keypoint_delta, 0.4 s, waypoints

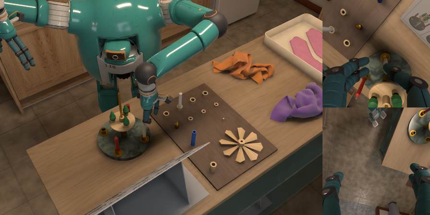R -493 746 900, 0 100 0, 84 0 -55, 126, tips 0 -75 146, 12 74 147, -12 74 147. L -38 971 832, 4 99 11, -28 11 -95, 26, tips 0 22 145, 12 -21 147, -12 -21 147. Base. Camera 1115, 0 74 67, 100 0 0

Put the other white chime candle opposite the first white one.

R501500501499499499499500499 L603496621497499505506501492t500500500i500500500m500500500 B500500500
